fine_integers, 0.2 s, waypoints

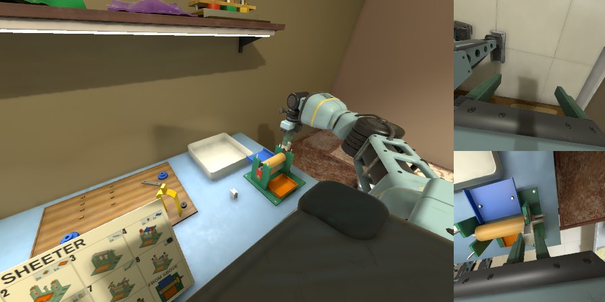R 462 -657 1030, 0 0 -100, 2 -100 0, 19. L 14 324 417, -1 0 -100, 2 100 0, 110. Base. Camera 107 -49 1442, 67 -46 -59, -57 -82 0
46212,-65719,102987,-31413,-264,17,1947,1380,32354,41707,-268,-31326,74,11000,0,0,0

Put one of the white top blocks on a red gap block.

46212,-65719,102387,-31386,-101,141,1346,1406,32329,41730,-268,-31327,74,11000,28,18,8
